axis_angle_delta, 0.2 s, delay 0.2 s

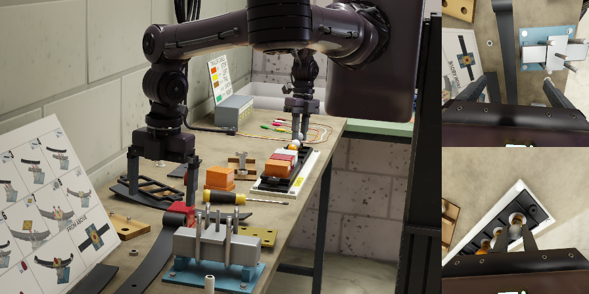R 282 -625 68, -1 16 -99, -63 -77 -12, 24. L 395 351 165, 1 0 -100, -99 14 -1, 110. Base. Camera -37 1607 609, 24 -94 -25, -96 -26 5

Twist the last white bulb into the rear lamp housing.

right position: 0.0 -0.1 -0.8; rotation: 0.15 0.06 -0.99 0.5; gripper: 1.5
left position: 0.0 0.0 0.0
base: 0.0 0.0 0.0
